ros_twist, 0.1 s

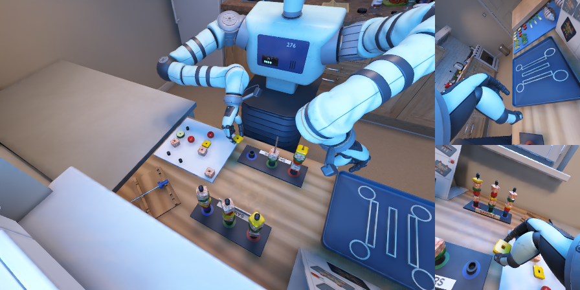R 444 -13 108, 10 41 -91, 98 -22 0, 16, tips 13 18 104, 12 57 105, 5 36 56. L 497 295 201, -4 -2 -100, 54 -84 0, 27, tips 13 -12 105, 12 -66 105, 5 -36 62. Base. Camera 857 199 634, -52 -38 -77, -51 86 -8

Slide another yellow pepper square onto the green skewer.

right_twist: {linear: {x: -0.025, y: 0.175, z: 0.149}, angular: {x: 0.03, y: 0.01, z: 0.35}}
right_gripper: {position: 0.001}
right_thumb: {thumb_x: 0.000, thumb_y: 0.000, thumb_z: 0.000}
right_index: {index_x: 0.000, index_y: 0.000, index_z: 0.000}
right_middle: {middle_x: 0.000, middle_y: 0.000, middle_z: 0.000}
left_twist: {linear: {x: 0.000, y: 0.000, z: 0.000}, angular: {x: 0.00, y: 0.00, z: 0.00}}
left_gripper: {position: 0.027}
left_thumb: {thumb_x: 0.000, thumb_y: 0.000, thumb_z: 0.000}
left_index: {index_x: 0.000, index_y: 0.000, index_z: 0.000}
left_middle: {middle_x: 0.000, middle_y: 0.000, middle_z: 0.000}
cmd_vel: {linear: {x: 0.000, y: 0.000}, angular: {z: 0.00}}
